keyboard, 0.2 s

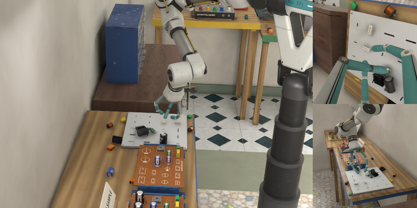R 73 962 1814, -9 84 53, -38 46 -80, 51, tips 0 46 164, 21 12 199, -22 13 200. Base. Camera 1033, 1 45 89, 100 -2 0

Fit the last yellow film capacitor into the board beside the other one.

> a24 r6 w7 k6 e7 j5 x1
